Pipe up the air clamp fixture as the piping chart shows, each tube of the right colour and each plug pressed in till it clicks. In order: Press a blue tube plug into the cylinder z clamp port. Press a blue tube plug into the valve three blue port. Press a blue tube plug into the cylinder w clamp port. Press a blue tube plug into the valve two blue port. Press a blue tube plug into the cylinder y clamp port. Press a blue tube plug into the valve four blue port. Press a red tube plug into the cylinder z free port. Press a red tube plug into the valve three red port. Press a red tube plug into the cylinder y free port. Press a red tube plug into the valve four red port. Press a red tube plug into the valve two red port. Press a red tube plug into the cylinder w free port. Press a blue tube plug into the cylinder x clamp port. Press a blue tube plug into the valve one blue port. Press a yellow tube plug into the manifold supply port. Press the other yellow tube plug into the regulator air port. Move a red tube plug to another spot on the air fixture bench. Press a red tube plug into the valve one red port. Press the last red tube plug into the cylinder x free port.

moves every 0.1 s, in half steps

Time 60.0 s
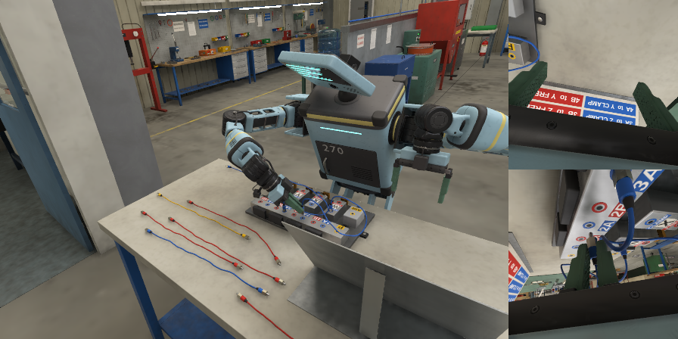C527 R526651461567573488517500598010e467596540 L602623429487598485577500436110e682594434

R500514498
R500516500
R500518500
R500518500
R500520500
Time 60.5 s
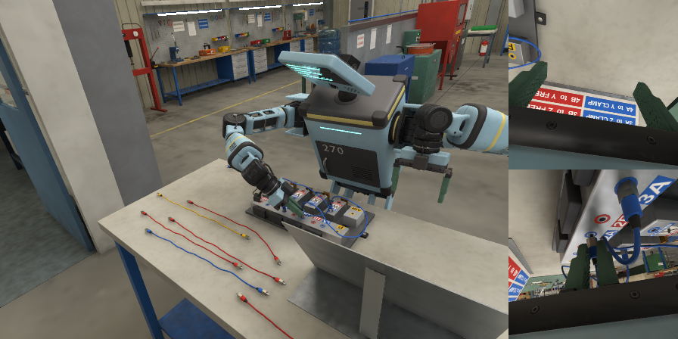C527 R526654461568572488518500598010e467598540 L602623429487598485577500436110e682594434

R500524500
R500528500502500502500
hold
hold
hold
R500508500500500502500
